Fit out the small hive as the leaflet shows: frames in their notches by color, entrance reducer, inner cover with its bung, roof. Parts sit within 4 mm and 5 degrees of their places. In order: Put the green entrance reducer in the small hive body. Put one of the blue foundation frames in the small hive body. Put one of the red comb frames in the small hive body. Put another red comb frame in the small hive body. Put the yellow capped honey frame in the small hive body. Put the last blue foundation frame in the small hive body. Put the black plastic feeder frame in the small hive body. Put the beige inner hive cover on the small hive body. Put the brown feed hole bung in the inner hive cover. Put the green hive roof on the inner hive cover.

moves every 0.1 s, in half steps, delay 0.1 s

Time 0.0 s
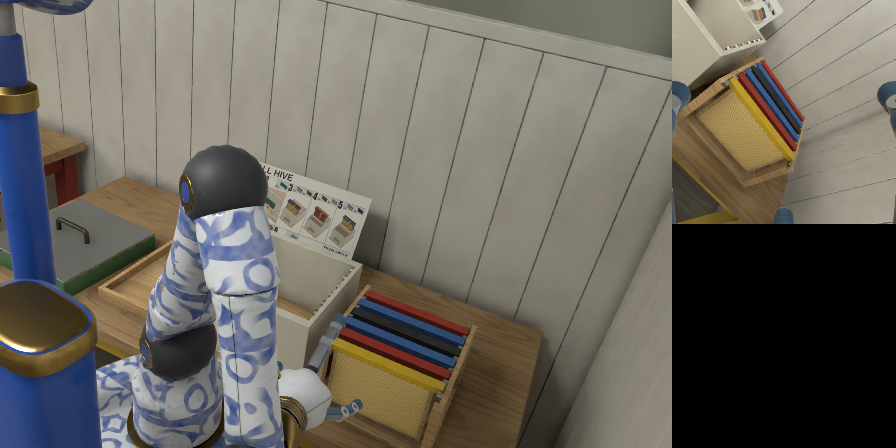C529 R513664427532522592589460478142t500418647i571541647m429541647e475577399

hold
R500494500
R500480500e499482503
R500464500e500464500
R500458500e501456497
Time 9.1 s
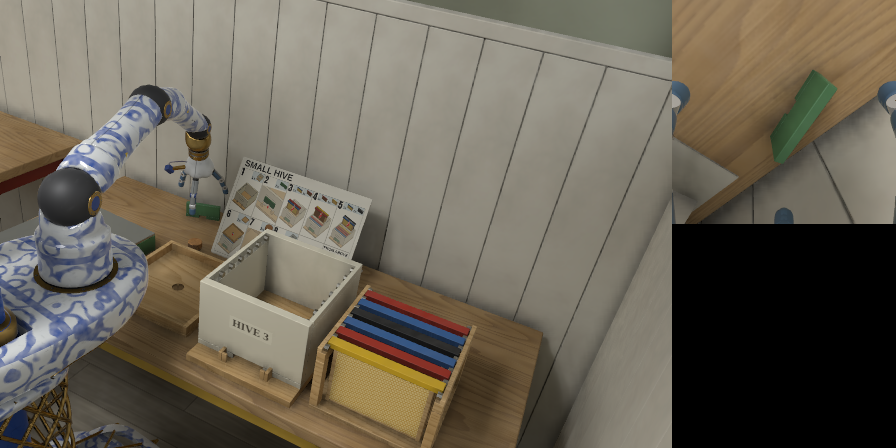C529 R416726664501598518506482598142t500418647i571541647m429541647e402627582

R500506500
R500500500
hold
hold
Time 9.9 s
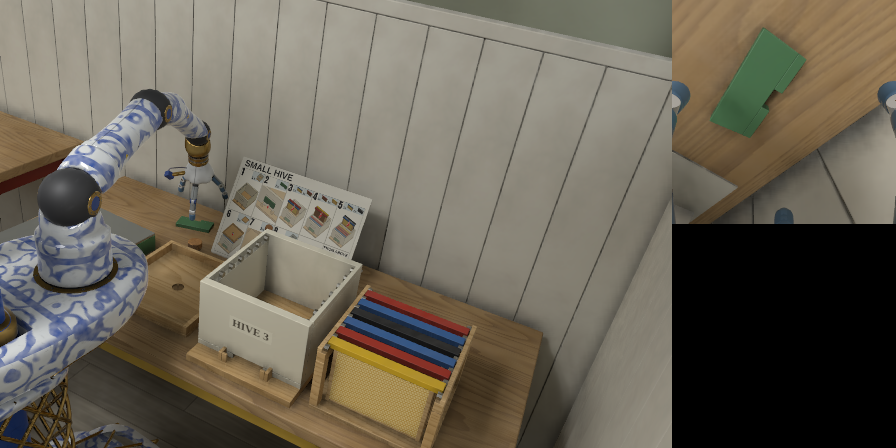C529 R416727664501598519506481598142t500418647i571541647m429541647e402627582

R493498466487506501500
R488496442479508502500
R486494428474510504500
R487496436475508503500
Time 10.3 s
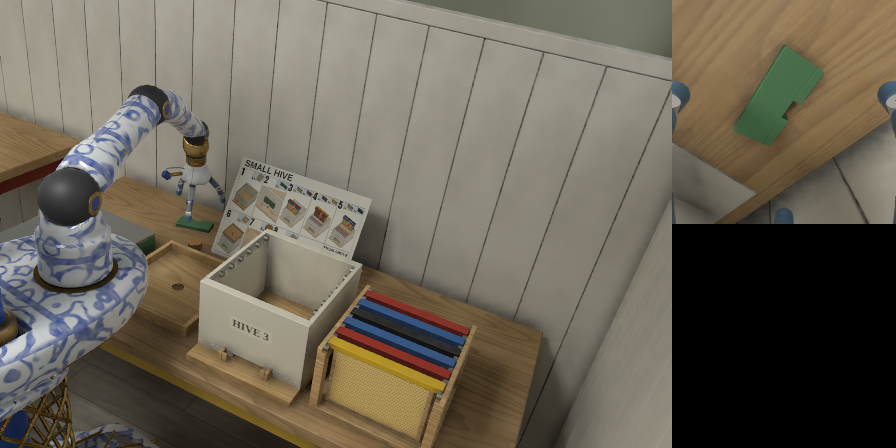C529 R414727655501600508510492599142t500418647i571541647m429541647e401622581

R491496456481506501500
R495498476
R499498492496502501500
hold
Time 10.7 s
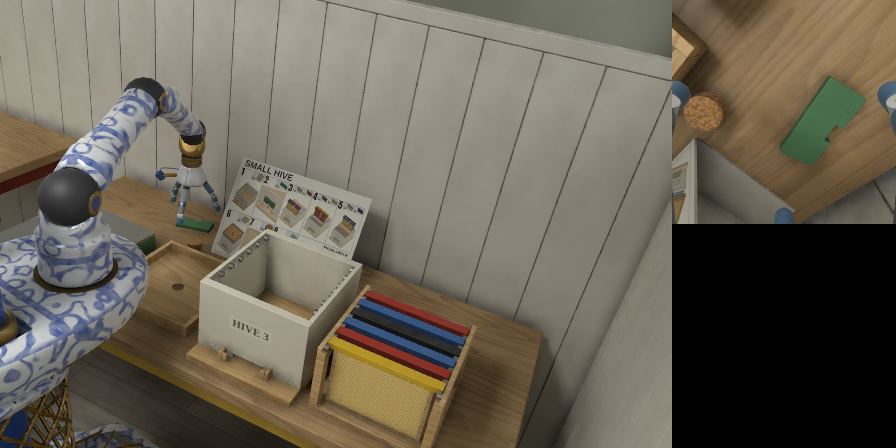C529 R413726647500600498514502599142t500418647i571541647m429541647e400620581

hold
R500514500
R500528500
R500544500
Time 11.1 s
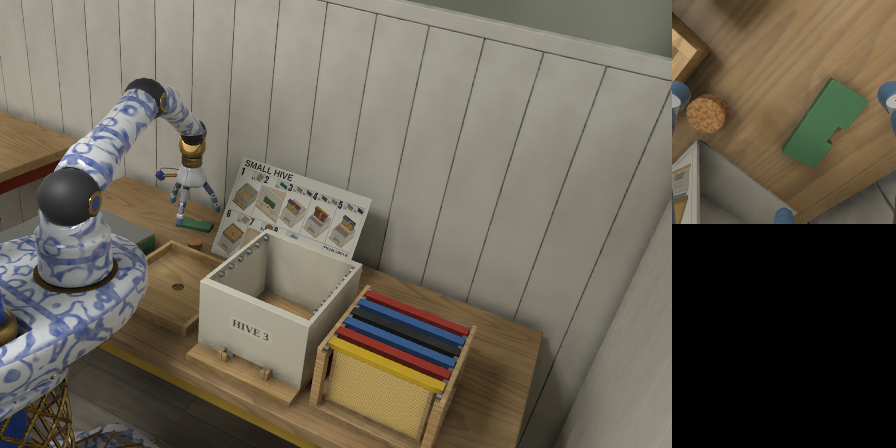C529 R412727646499600497515503599142t500418647i571541647m429541647e400621581

R499554498
R499554498
R499550498500498500500
R501542497
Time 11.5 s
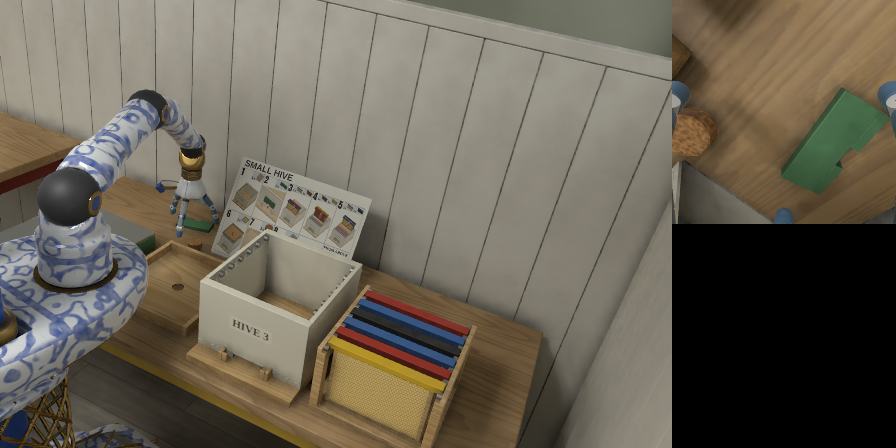C529 R412738646499600496515504599142t500418647i571541647m429541647e401629583

R500532500500500500500
R500522500
R500512500
hold
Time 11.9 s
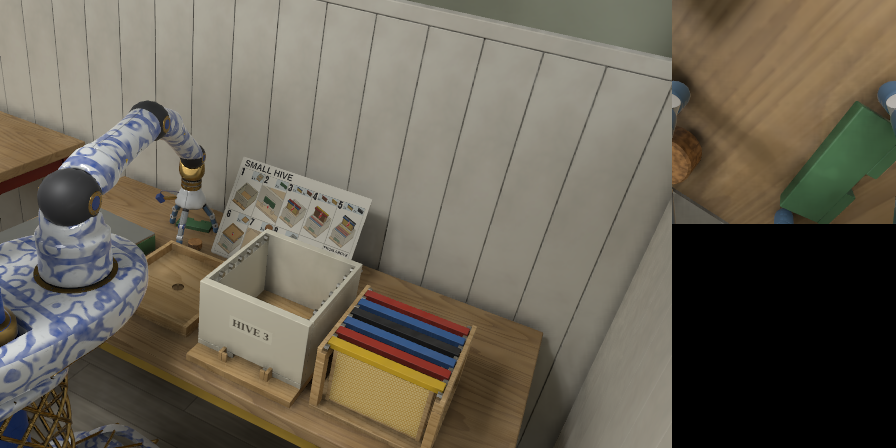C529 R412745646500600496514504599142t500418647i571541647m429541646e401635584

R502508499
hold
hold
R499504498t500503500i497499500m503499500
R499502498t500508500i492496500m508496500
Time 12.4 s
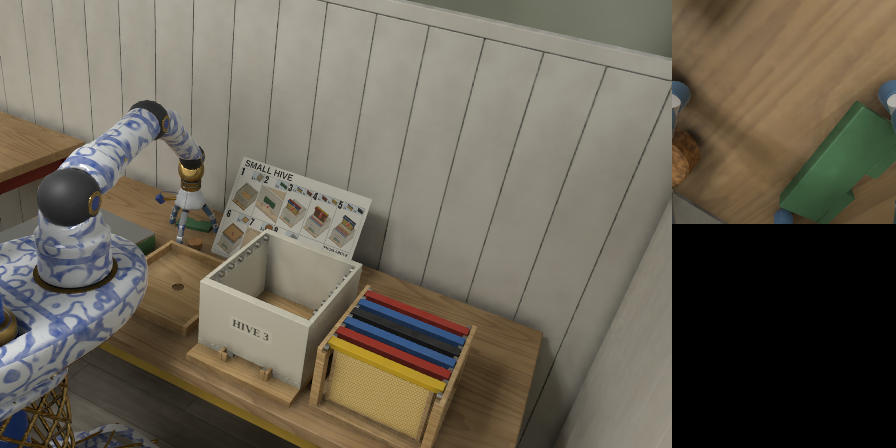C529 R412745646500600497514503599142t500418647i572541646m429541646e401635584

Rt500512500i489494500m511494500
Rt500511500i488494501m512493501
R499502498t500508500i489494501m512493501
Rt500505500i494497501m507496501
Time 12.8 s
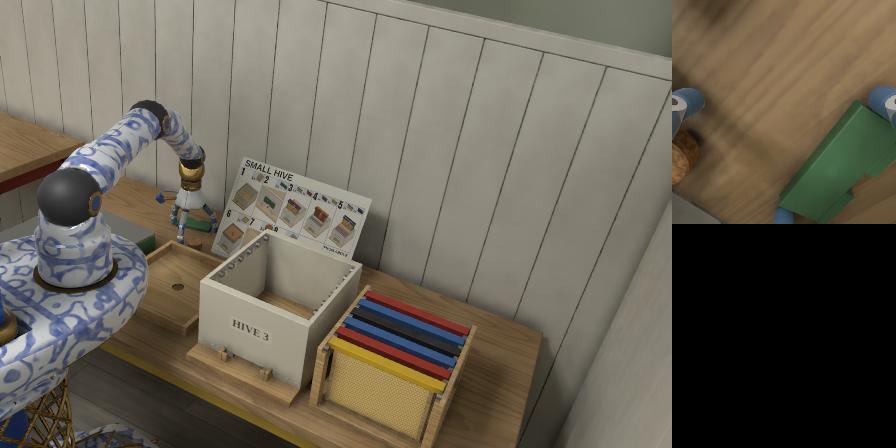C529 R413745646500600497514503599127t500431647i563536646m436537645e401635584

Rt500504500i498499501m503499501
Rt500494500i494497501m507497502
Rt500497501i489494502m512494503
Rt500498501
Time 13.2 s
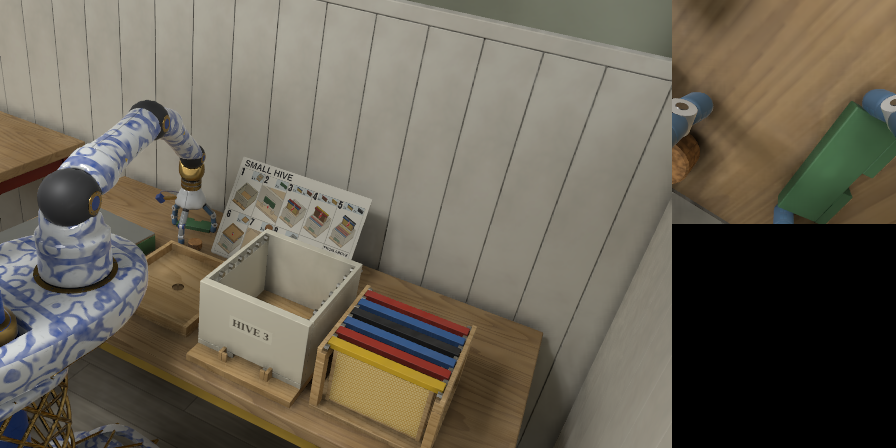C529 R412745646500600497514503599124t500432647i561535646m438535646e401635584

Rt500505501i487493502m515492502
hold
hold
hold
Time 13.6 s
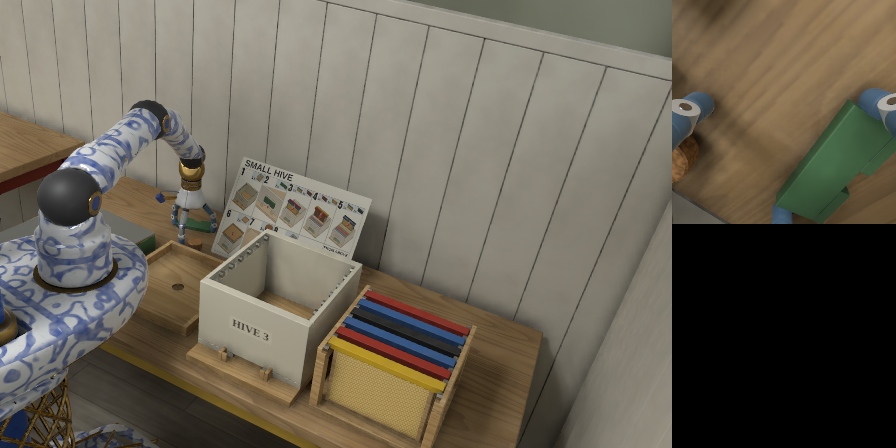C529 R413745647500600497514503599119t500436648i560532646m439533646e401635584

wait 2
R500496496
R500486496
R499466498i487496501
R498448501
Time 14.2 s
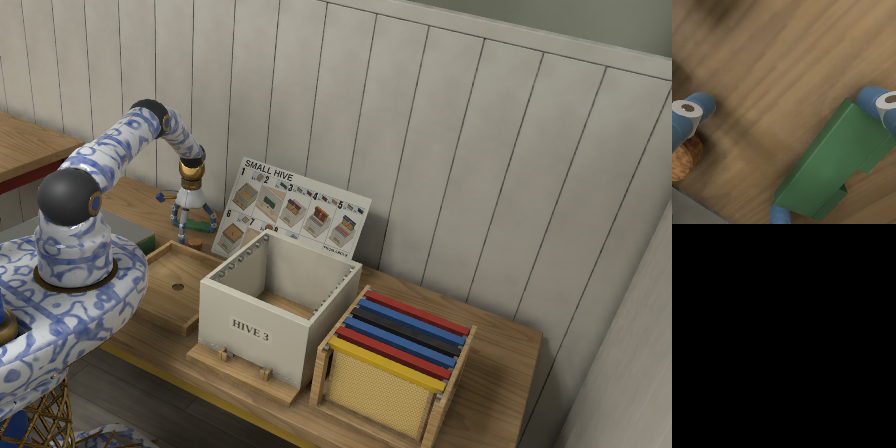C529 R413743646500600496514504599117t500436648i561530647m439530646e401632584

R500450500
R500460500
R500478500
R500492500
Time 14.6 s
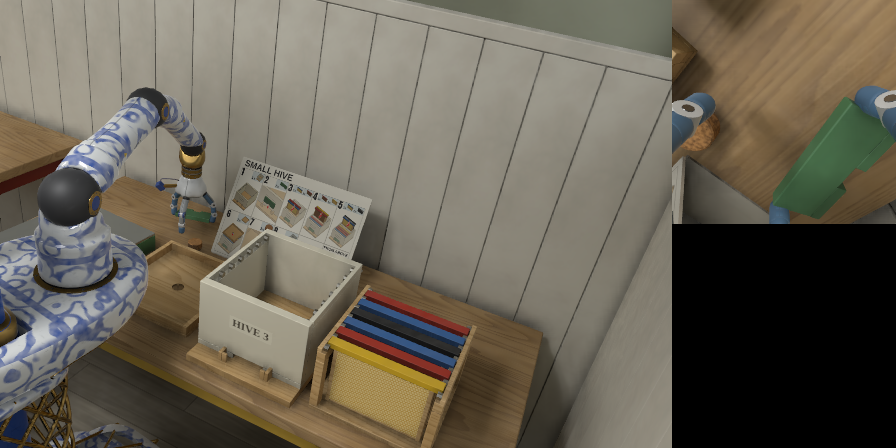C529 R412733646499600496514504599117t500436648i560529647m439530646e401625582

hold
hold
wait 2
R500486500
R500470500
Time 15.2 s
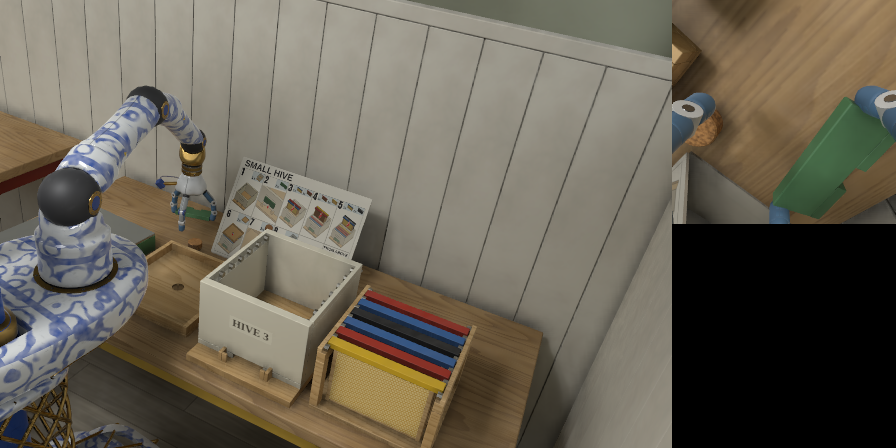C529 R412733646499600496514504599117t500436648i560529647m439530646e401626582

R499444498500502500500
R501420497500504500500
R503404492
R505398481498504501500
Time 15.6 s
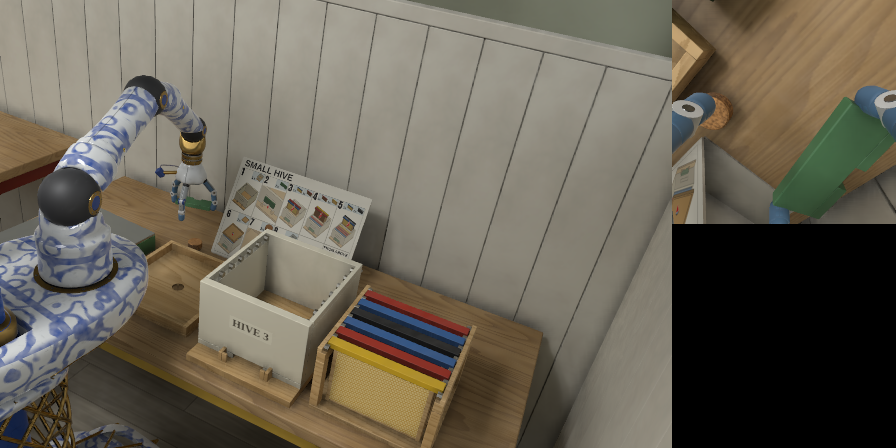C529 R413719646499600497516504599117t500436648i560529646m439530646e400613578

R511402463498504501500
R518408448497504499500
R524426430497506499500
R529444415
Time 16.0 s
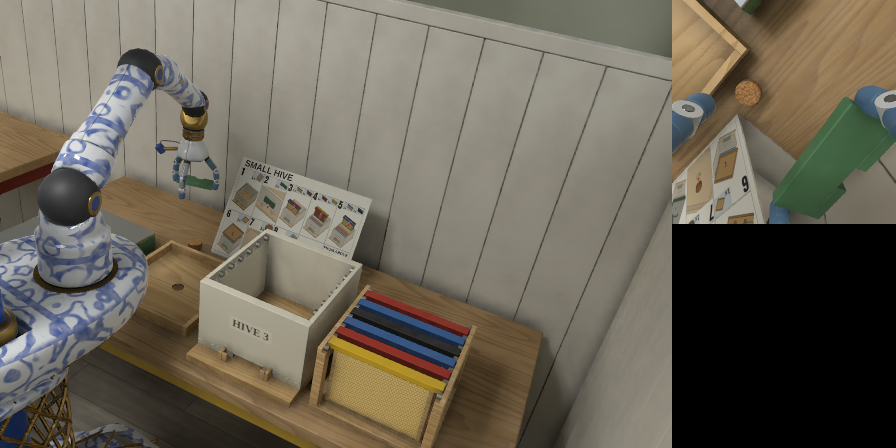C529 R415698637500600496519504598117t500436648i560529646m439530646e400595568

R532464403498504501500
R533478399496504501500
R535488398496504501500
R536492395497504499500
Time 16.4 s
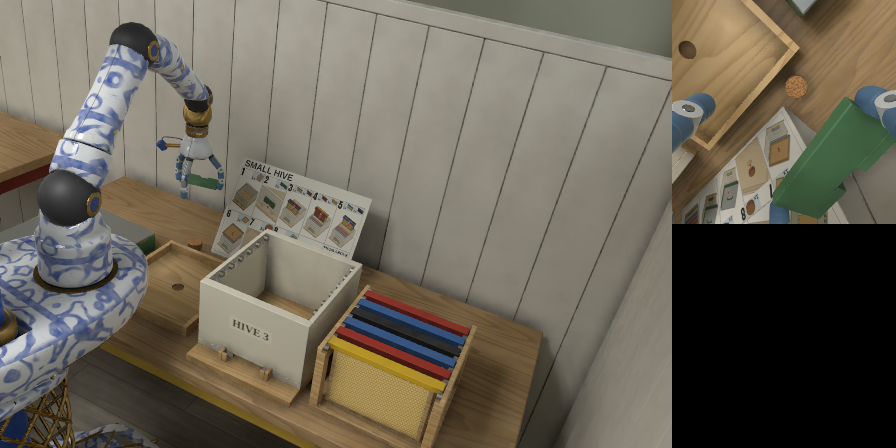C529 R422691615499600496522504597117t500436648i560529646m439530646e402581553

R534494396497504499500
R534494396
R534494396496504501500
R536494395
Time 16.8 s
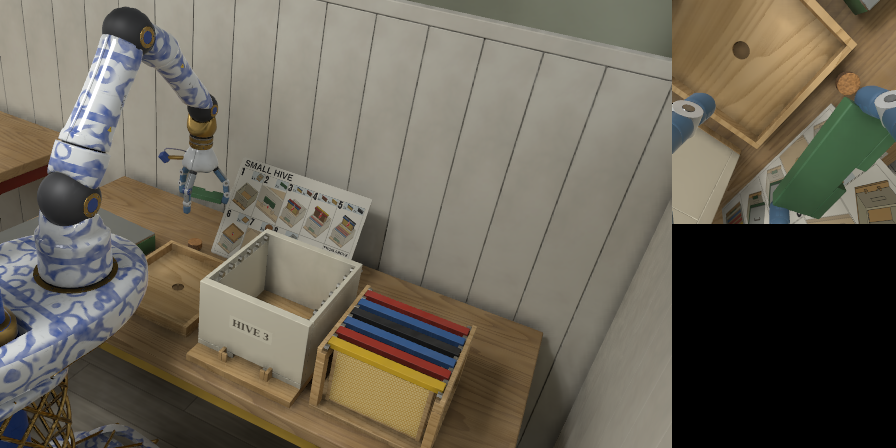C529 R430690593499600496525504597117t500436648i560529646m439530646e404573540

R536494395497504499500
R534494396497504499500
R534494396497504499500
R535494398498504501500
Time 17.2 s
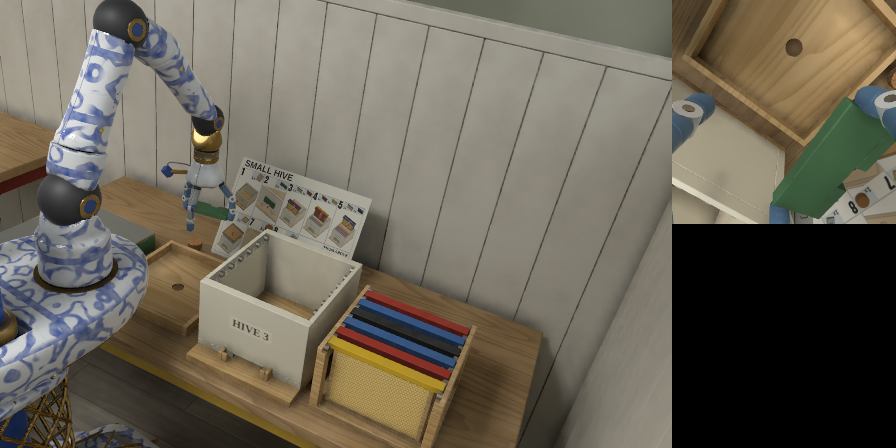C529 R437689570499600496528505596117t500436648i560529646m439530646e404567527

R534494396498504501500
R536494395497504499500
R536494395496504500500
R536494395496504500500
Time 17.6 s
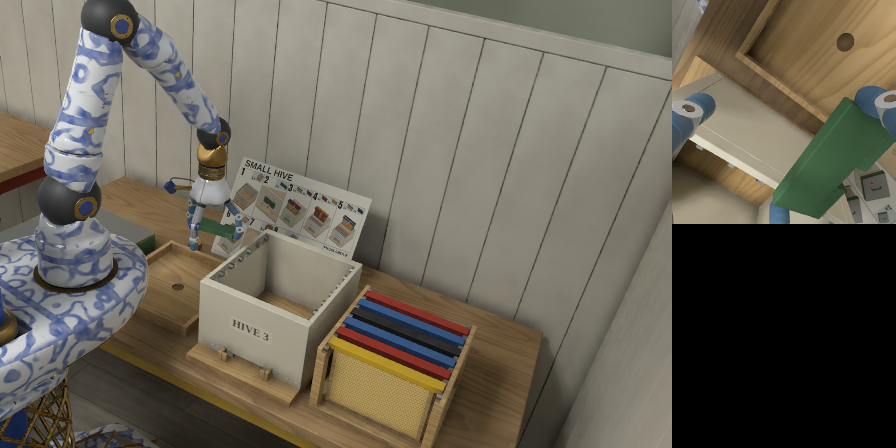C529 R444688550498600496530505595117t500436648i560529646m439530646e403565519

R536494395497504499500
R534494396497504499500
R535494393
R536494395497504499500
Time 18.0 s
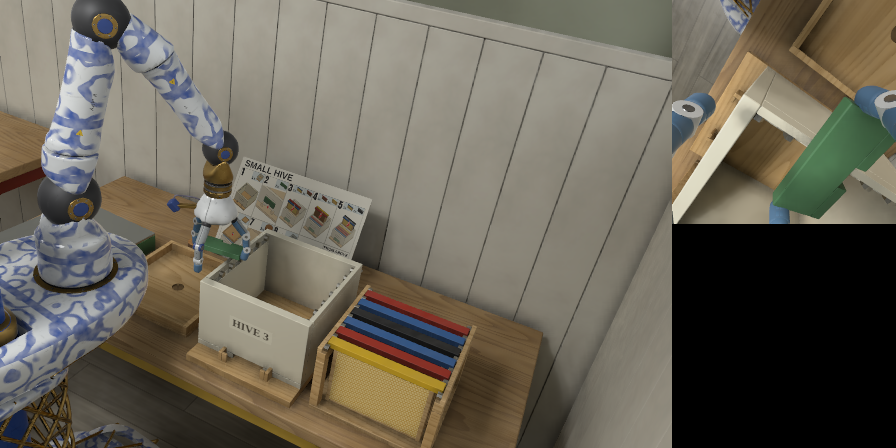C529 R452687525498600495533505594117t500436648i560529646m439530646e402563510

R535494393
R535494393496504500500
R536500395496504500500
R535512398496504501500
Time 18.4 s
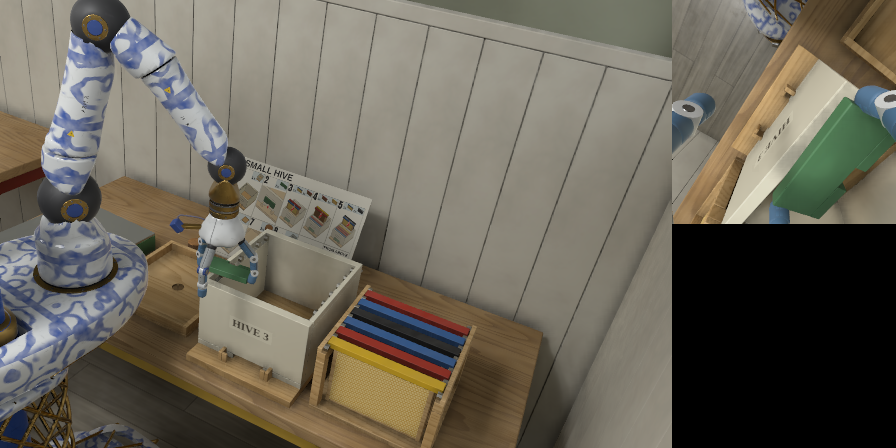C529 R458685505498600495535505593117t500436648i560529646m439530646e405563507

R530530408498504501500
R526550425497504499500e574526507
R519574445497504499500
R512590465497504499500
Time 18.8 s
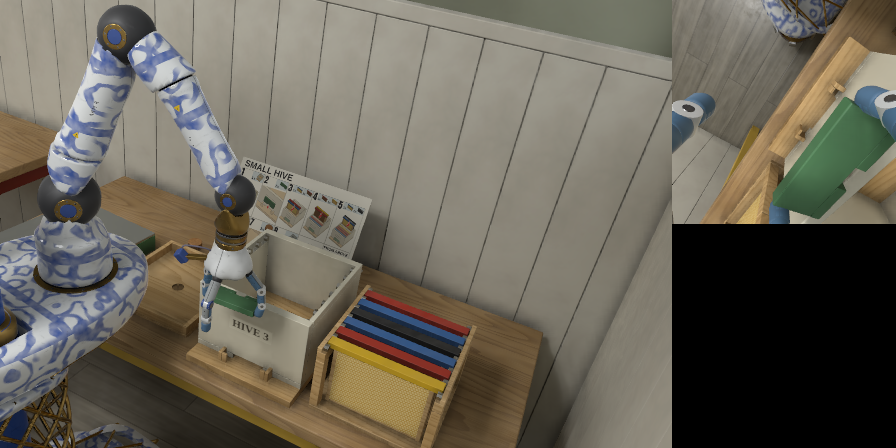C529 R465694485497600495538506592117t500436648i560529646m439530646e422569507

R508598482496504500500
R505596496496504500500
R504584509494502500500
R505570513492500501500
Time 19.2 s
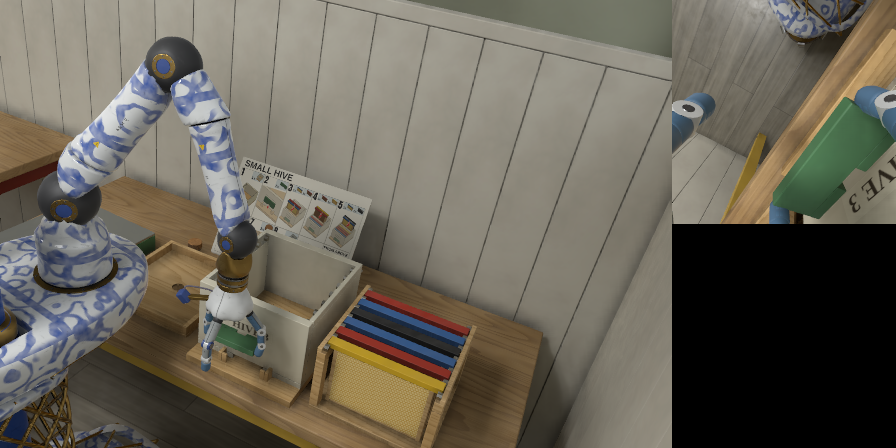C529 R466712481496600493541508591117t500436648i560529646m439530646e437578506

R504552511492500501500
R504534509
R501516504498500501500
R500504500
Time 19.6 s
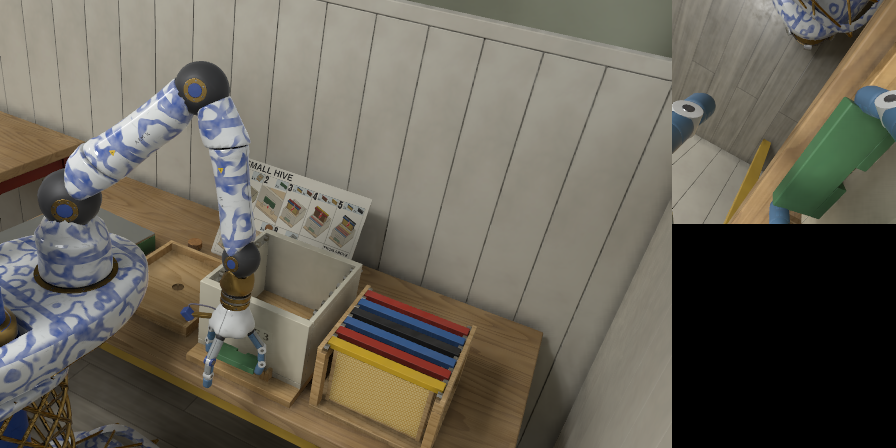C529 R467724483494599488541514590117t500436648i560529646m439530646e447587510

hold
hold
hold
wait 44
R504506511
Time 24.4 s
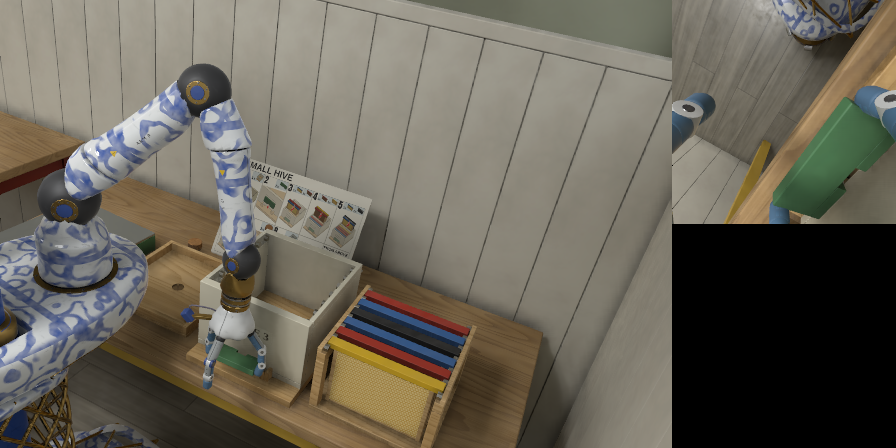C529 R467724483494599487541514590117t500436648i560529646m439530646e447587510

R508512520
R510514526
R510508524
R505496517502500499500
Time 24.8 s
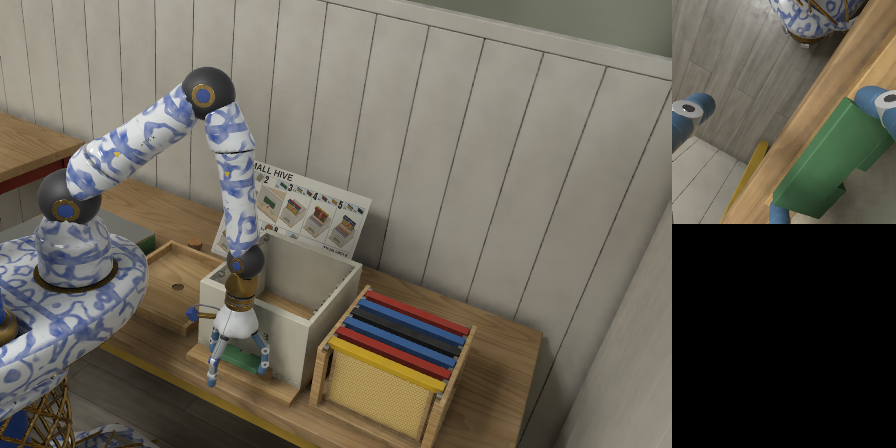C529 R469727488494599487541514590117t500436648i560529646m439530646e449590514

R504484509
R503480507504500499500
R503480507506500498500
R502482506509500496500
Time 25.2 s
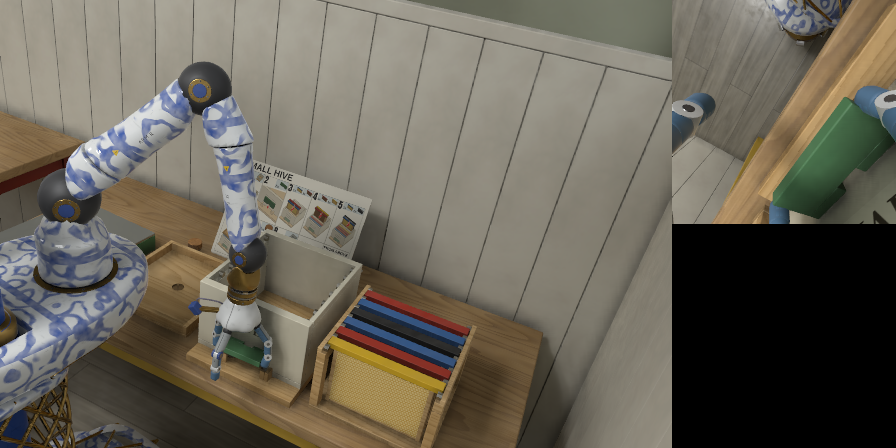C529 R470723490495599490541511591116t500436648i560529646m439529646e446586513

R504486505509500494500
R504488505509500494500
R503488507511500496500
R502492506513500495500
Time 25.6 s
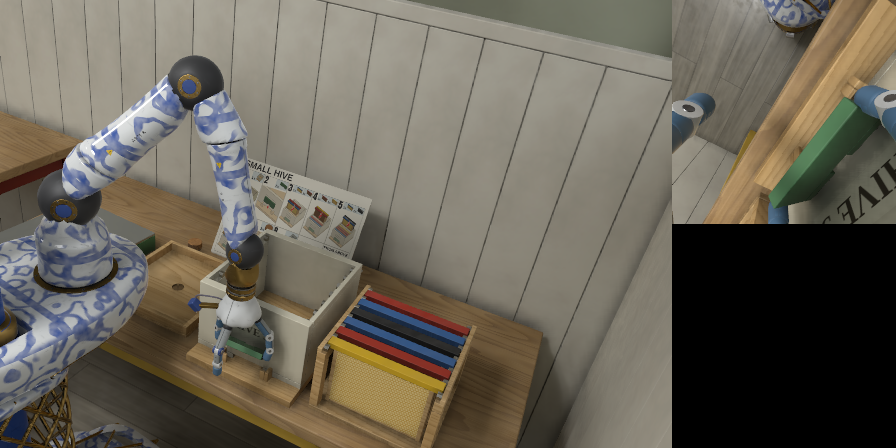C529 R471721492499600497541503591116t500436648i560529646m439529646e443583506

R502496506515500494500
R503496507515500494500
R505496507515500494500
R503496507515500494500
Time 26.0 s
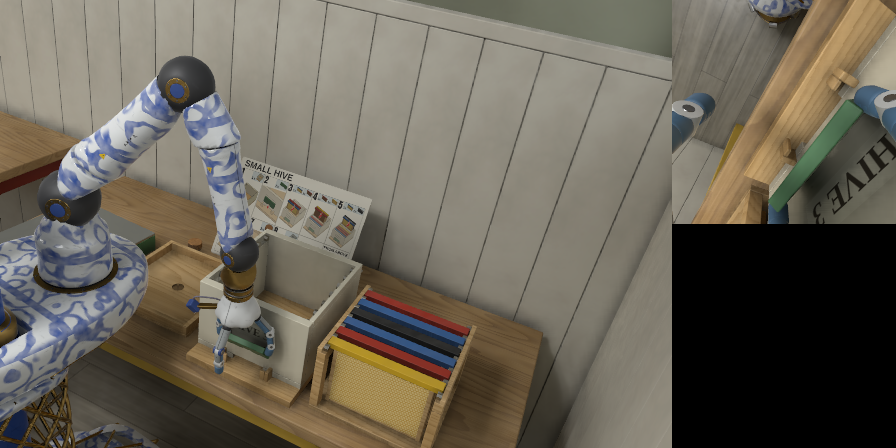C529 R471720494503600507541492591116t500436648i560529646m439529646e442582496

R502498506513500495500
R502498506511500496500
R504500505510500494500
R503502503510500494500
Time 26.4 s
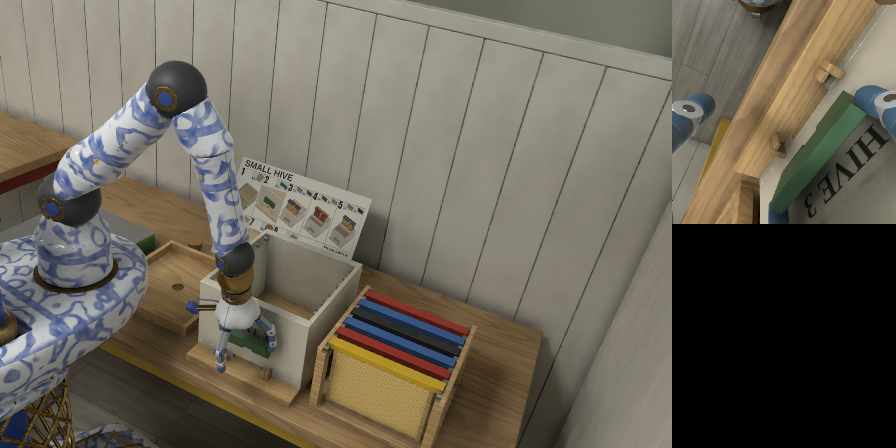C529 R472720495507599515541483590116t500436648i560529646m439529646e440582486

R501500504511500496500
R501500504511500496500
R501502504511500496500
R501500504509500496500
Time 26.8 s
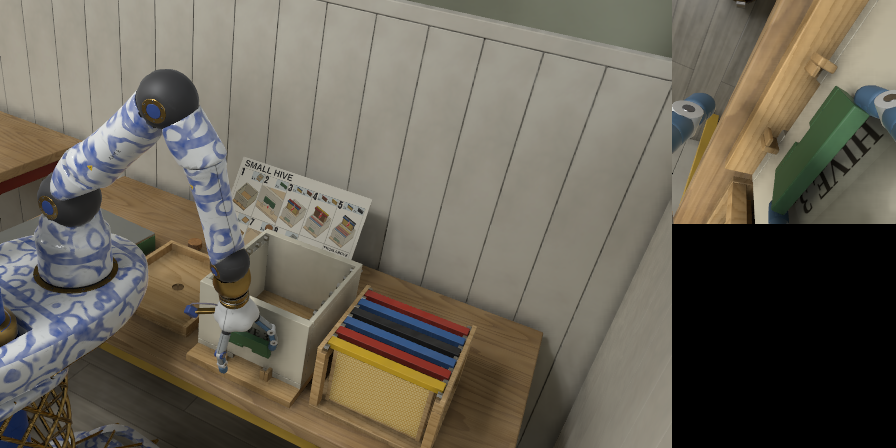C529 R472720496510597523540475588116t500436648i560529646m439529646e438583477

R501500504509500496500
R501500504
hold
hold
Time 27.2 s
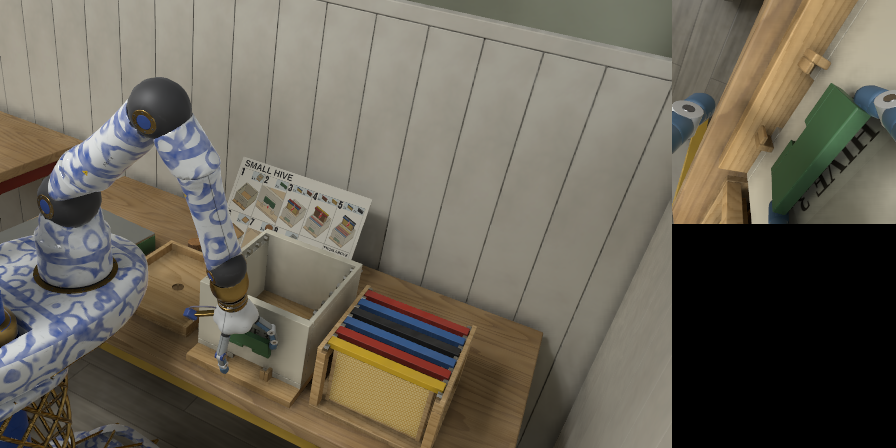C529 R473720497512596526539471587116t500436648i560529646m439529646e437584473

R500500500
R500502500
R499510503498500501500
R499520503496500501500
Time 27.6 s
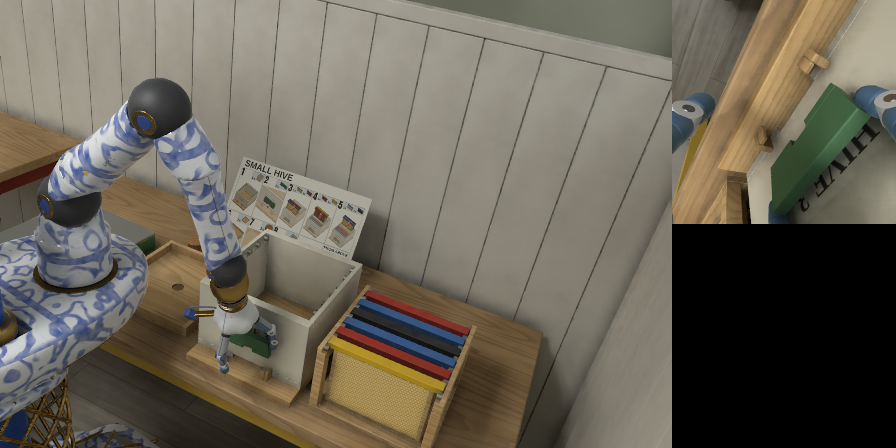C529 R473721497512596526540471587116t500436648i560529646m439529646e438585473

R500524504496500501500
R499524503496500501500
R499514503
R498504501
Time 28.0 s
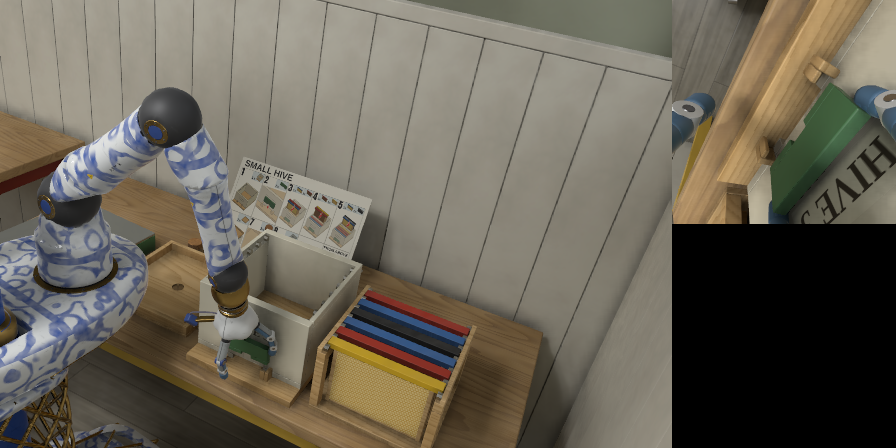C529 R473726497511597524540474588116t500436648i560529646m439529646e441588473

R498500501
hold
hold
hold
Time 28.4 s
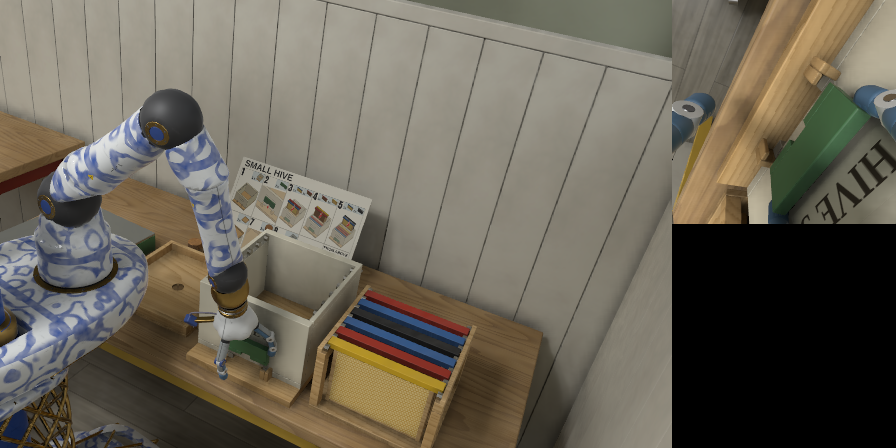C529 R472726497511597524540474588116t500436648i560529646m439529646e442588473

R500504500501498502500
R500510500
R503514501
R501516502498498501500
R501520502
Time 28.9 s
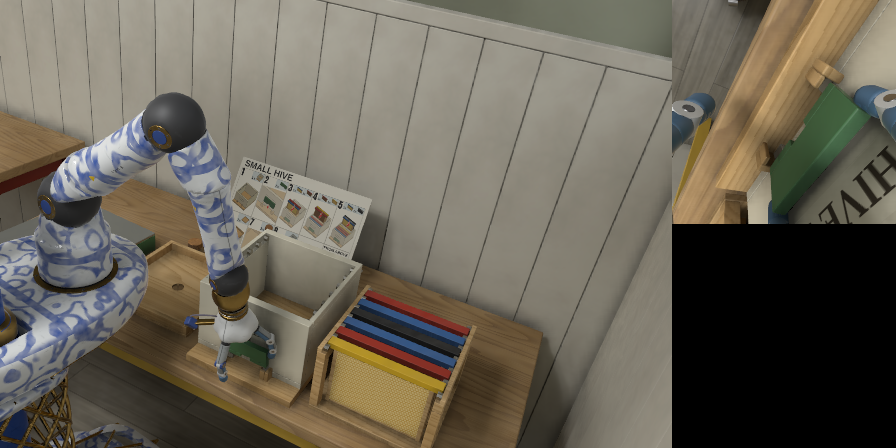C529 R473728497510597524539474588116t500436648i560529646m439528646e444591473

R501520502498500501500
R500520500
R500520500498500501500
R500516500
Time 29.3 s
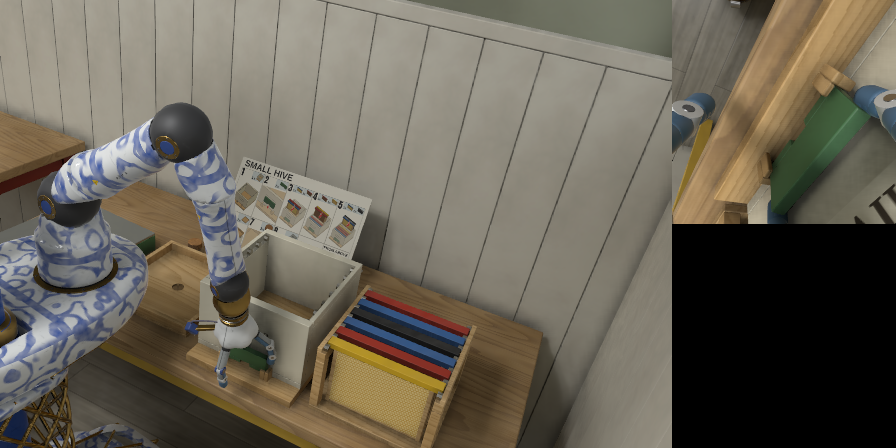C529 R473733497509597523539476589116t500436648i560529646m439528646e447595472

R501510502498500501500
R500506500
hold
hold
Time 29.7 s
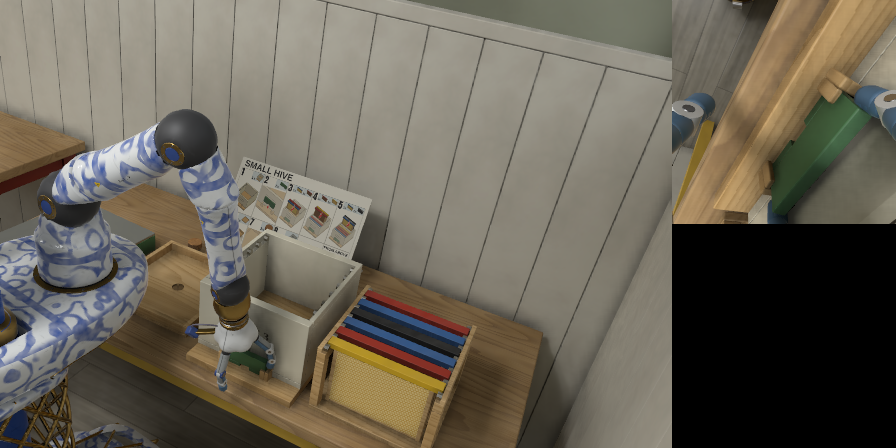C529 R473734497509597522539477589116t500436648i560529646m439528646e448596472

Ri488497502m512497502
R497502499t500496500i493500502m506500502
R496502495t500488499i504506502m496506502
R497502493t500484498i510510500m490510500
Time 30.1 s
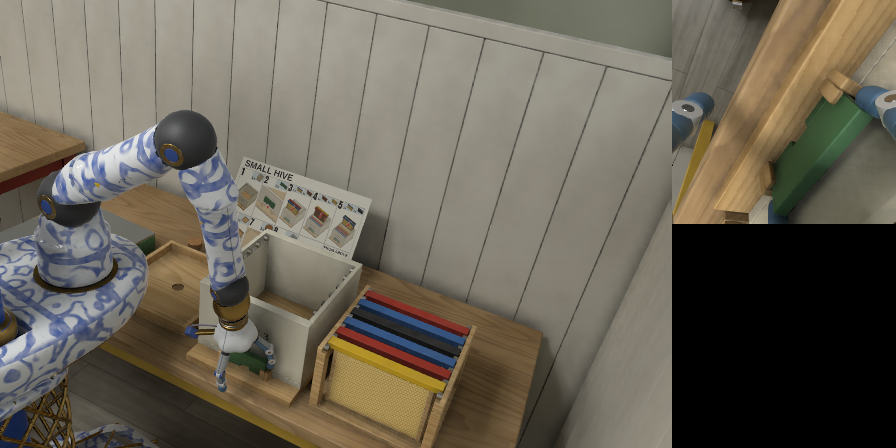C529 R472735497509597522539477589122t500431648i561531647m438531647e448596471

R498500494i511510499m490510499
R498500494t500493499i509510498m491510498
R499500496i507509497m493510497
R499498498i505508497m495509497
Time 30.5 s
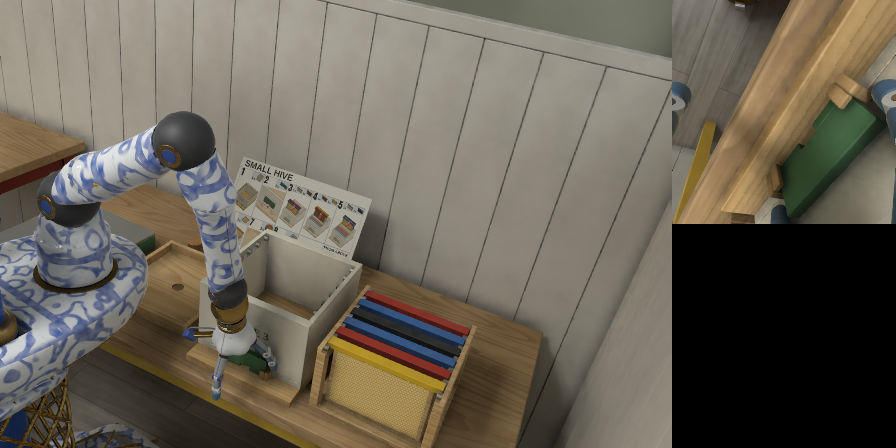C529 R472735495508597522539477589142t500419646i570538648m429537648e448596470

R499498498i504507497m496509497
Ri503507497
R498500501m497508497
Ri502505498
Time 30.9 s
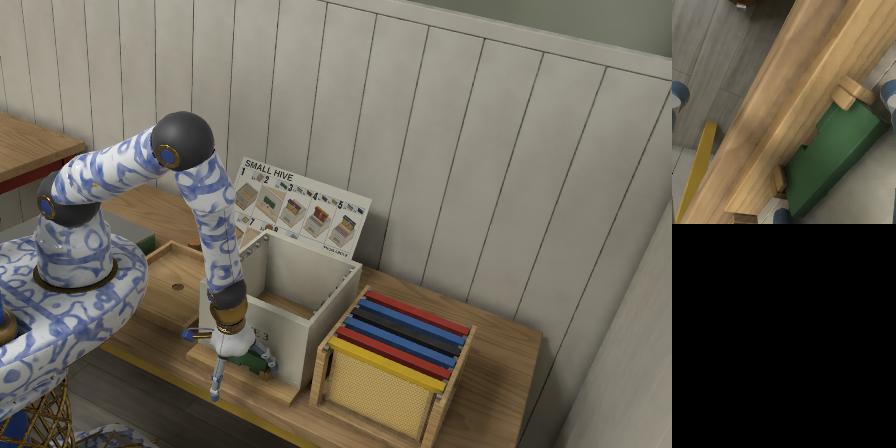C529 R471735494508597521539477589142t500418647i573542646m428540647e447596470

R501498502m498507497
Ri501504499
Ri501503499m499506498
Ri500503499
R501496502
R499482498i500502499m500506498
R496464495t500503500i497499500m503501499
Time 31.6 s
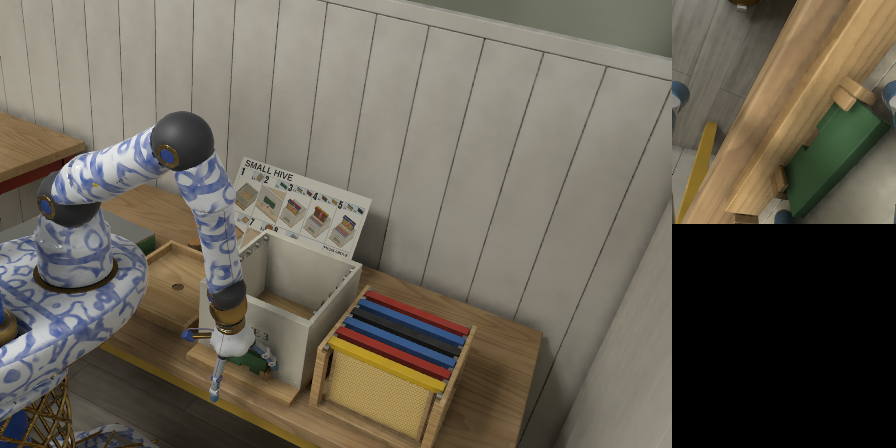C529 R471734494508597521540477589142t500418647i572543646m428542646e446594470

R495442493498498501500t500509500i492494501m508495500e469446540
R498424494t500512500i488491501m511491501e458432562
R499406498496500501500t500510500i489492501m511491501e445424578
R500396500494500502500t500508500i490494500m511493500e432426583
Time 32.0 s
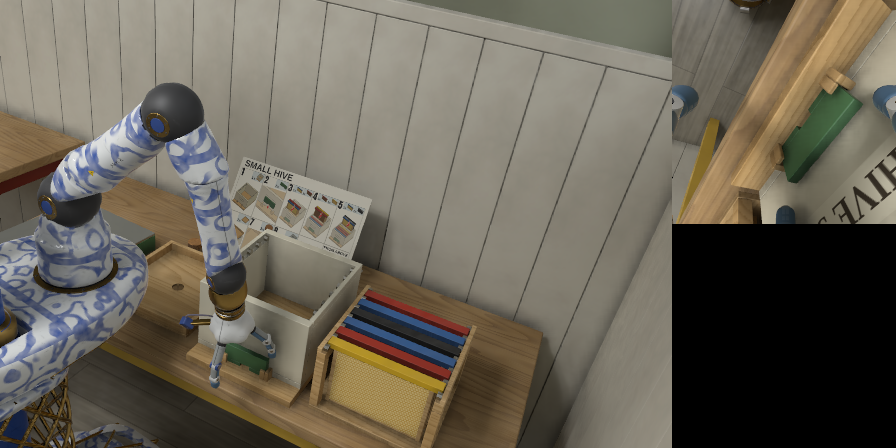C529 R470720493508598520539478589128t500428647i563537647m437537646e437580482

R504392505493500503500t500505500i490494500m510493500
R506392510492500501500t500504500i490494500m510494500
R511392517493500499500t500505500i490494500m511494500
R517396528491502495500t500507500i490494500m511494500
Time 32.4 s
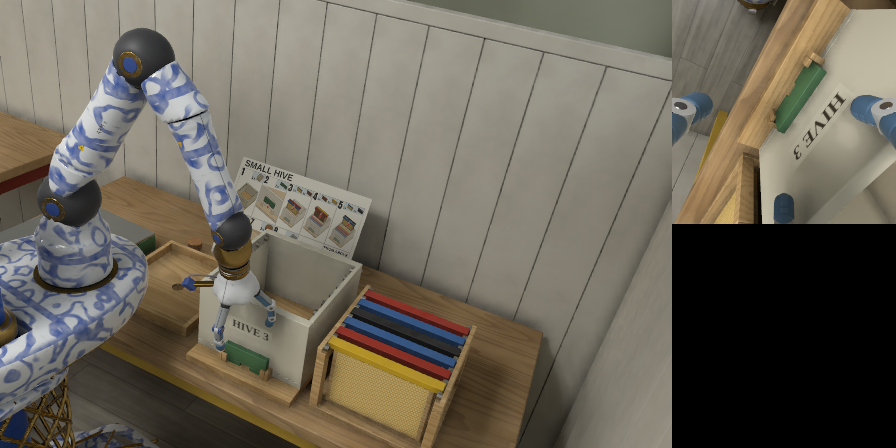C529 R471697494508598515540483590105t500435647i551529647m449529646e418568497

R529414545491502488500t500508500i490494500m511494500
R539432564491502482500t500509500i490494500m511494500
R549466580491502478500t500509500i490494500m510494500
R554494586493502477500t500509500i490494500m510494500
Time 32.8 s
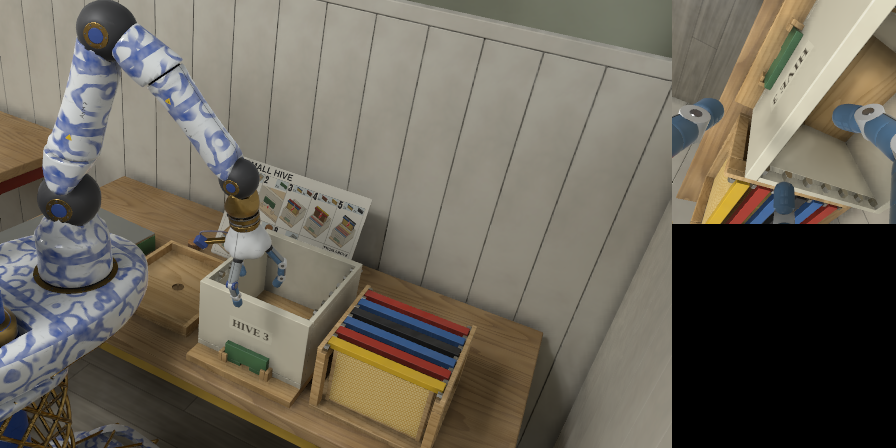C529 R478680505519598508540485591080t500445647i539523647m462522646e407564503

R553508584498502484500t500509500i489494500m510494500
R548514578t500511500i489494500m510494500
R551520579499500509500t500512500i495497500m504497500
R557524585497498520500t500513500i495497500m504497500
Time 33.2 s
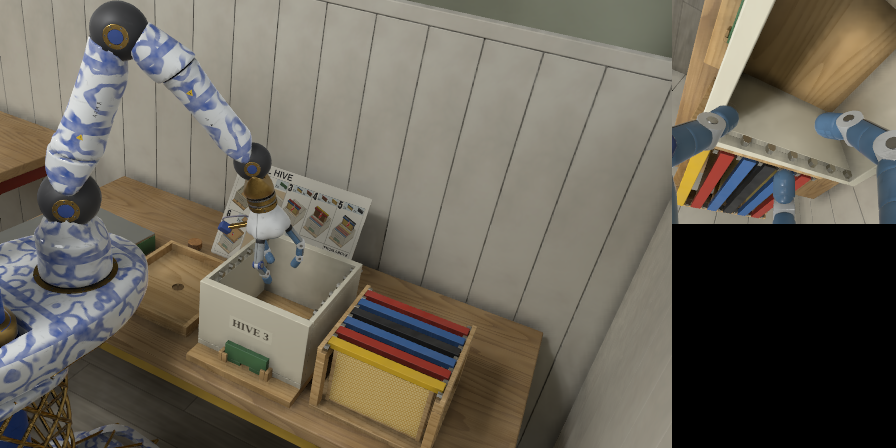C529 R488682520528596505539484591057t500456647i528516647m472516647e413566508

R561528588496498527500t500513500
R557528583495500532500t500504499i494496499m506497499
R543520565497500525500t500511496i483490493m516491493
R529514545498500516500t500502500i499499500m501500500
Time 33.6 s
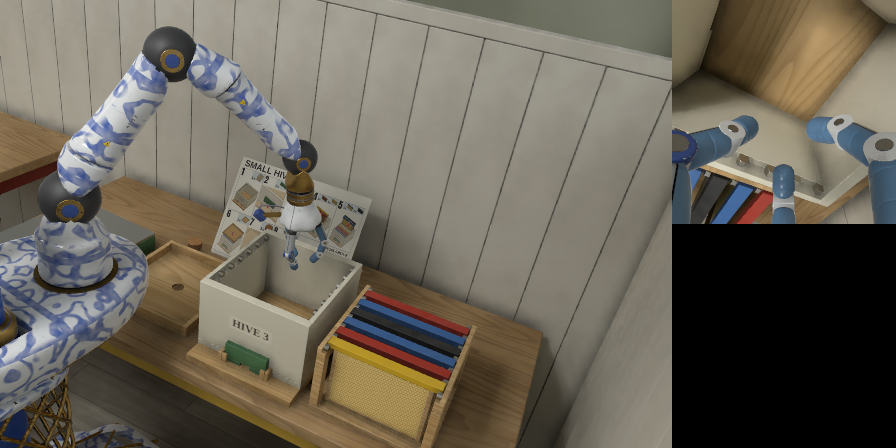C529 R502688540505600501541497591038t500470647i522513646m478512646e436580521

R513506521t500508498i494497497m506497498
R504502505501500502500t500499502i508505503m492505504
Rt500499501m494503502
hold
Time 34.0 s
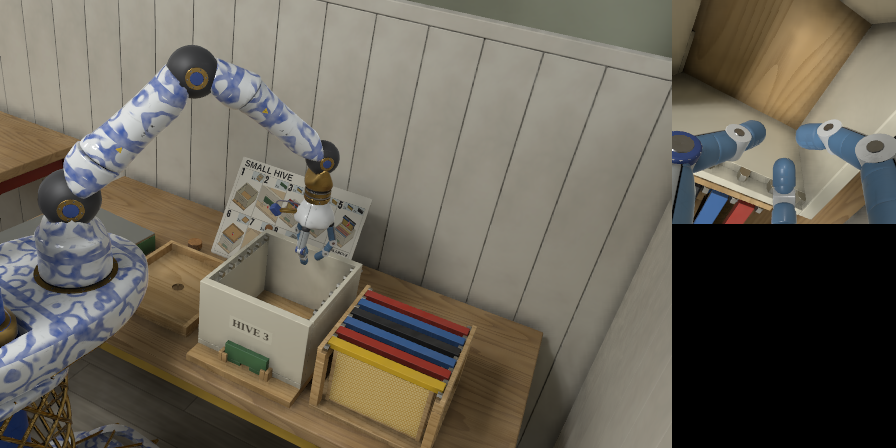C529 R504689544500600500541500591029t500475646i518511645m481511645e440583522

Ri503502501
B499496500
B498490500
B497483500
